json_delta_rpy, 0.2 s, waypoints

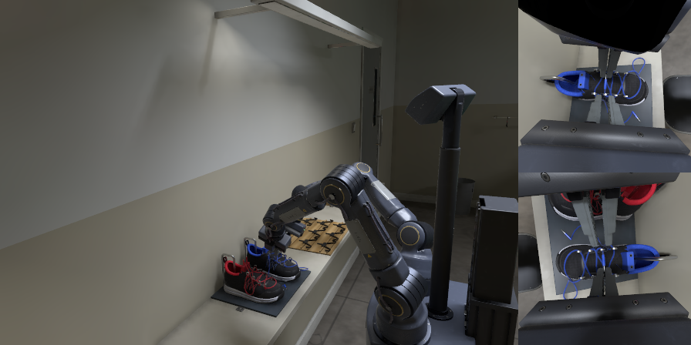R 531 -17 117, 33 27 -90, 94 1 34, 2. L 526 48 129, 30 -49 -82, -94 0 -34, 11. Base. Camera -37 1133 719, 48 -85 -23, -87 -48 -4

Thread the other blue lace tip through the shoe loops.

{"right": {"position": {"x": 3.7, "y": -4.3, "z": 3.3}, "rotation": {"roll": 8.1, "pitch": -0.2, "yaw": 3.1}, "grip": 0.00}, "left": {"position": {"x": 1.7, "y": -13.2, "z": 10.8}, "rotation": {"roll": 8.4, "pitch": -0.2, "yaw": 3.0}}, "base": {"forward": 0.0, "left": -0.2, "turn_left": 0.0}}
